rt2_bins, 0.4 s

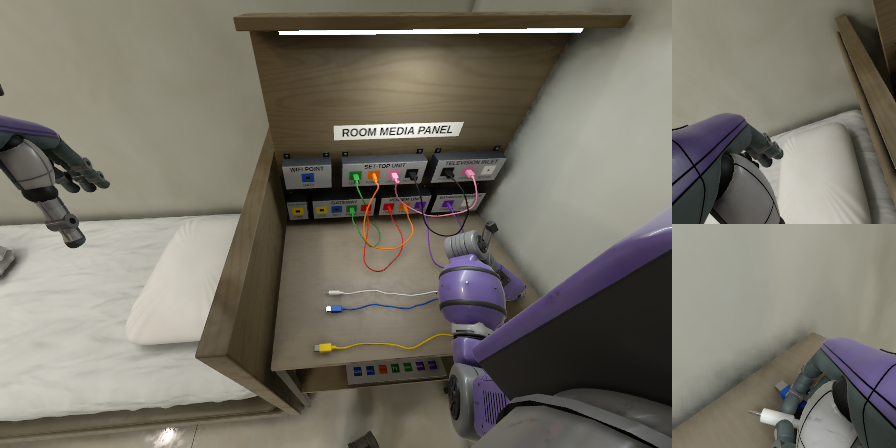R 206 -589 820, 13 -60 -79, -99 -14 -6, 0, tips 17 36 106, 18 56 109, 7 45 62, -10 43 55. L 468 152 1187, 0 0 -100, -100 0 0, 96, tips 15 12 123, 21 -106 124, 4 -106 125, -13 -107 122. Base. Head -27 46. Camera 131 -36 1376, 62 -31 -72, -45 -89 0

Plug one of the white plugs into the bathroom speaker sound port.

0 156 124 138 121 114 180 255 127 126 130 128 129 129 128 128 128 128 128 128 128 128 128 128 128 128 0 128 128 128 128 128 128 128 128 128 128 128 128 128 128 128 128 128
